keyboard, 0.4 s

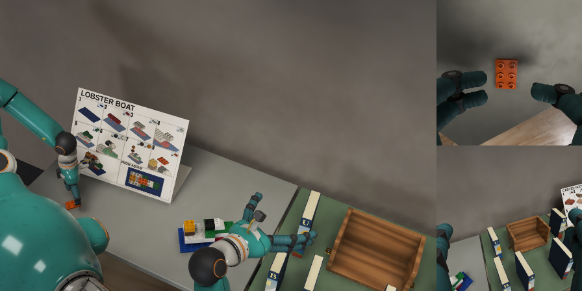R 191 903 752, 68 21 70, 71 4 -71, 126, tips 0 -75 146, 12 74 147, -12 74 147. L -400 1388 1221, 1 100 0, 42 0 -91, 44, tips 0 31 130, 12 -30 131, -12 -30 131. Base. Camera 1439, 4 68 73, 100 -6 0

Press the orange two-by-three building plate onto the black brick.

L> a2 f33 w2
